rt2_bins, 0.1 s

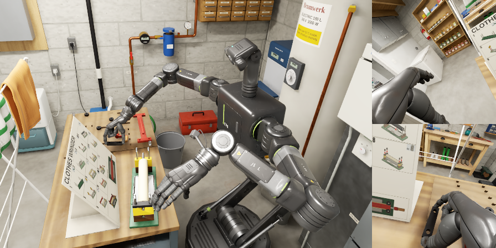R 572 -310 55, 14 42 -90, 95 -33 0, 48, tips 15 3 124, 15 89 125, 7 44 65, -9 41 58, -21 41 53. L 496 329 273, 34 7 -94, -92 -18 -34, 96, tips 15 12 123, 21 -106 124, 4 -106 125, -13 -107 122, -28 -104 102. Base. Camera 682 844 881, -34 -77 -54, -92 38 3

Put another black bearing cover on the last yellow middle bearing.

0 121 141 137 127 127 130 165 128 128 128 128 128 128 128 128 128 127 129 127 128 128 128 128 128 128 128 128 128 0 128 128 128 128 128 128 128 128 128 128 128 128 128 128 128 128 128 128
